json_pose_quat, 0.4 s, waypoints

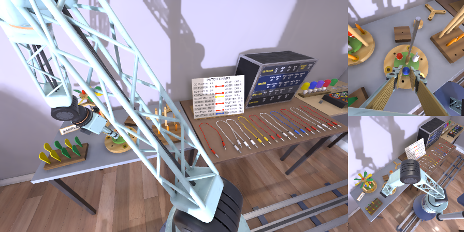R 678 -68 98, 11 -41 -91, -97 -25 -1, 25. Base. Camera 33 143 722, 48 -60 -64, -78 -62 0
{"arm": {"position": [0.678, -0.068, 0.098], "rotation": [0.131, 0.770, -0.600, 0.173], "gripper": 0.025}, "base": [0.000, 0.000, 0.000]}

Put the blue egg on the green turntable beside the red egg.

{"arm": {"position": [0.677, -0.068, 0.080], "rotation": [0.136, 0.768, -0.599, 0.182], "gripper": 0.016}}
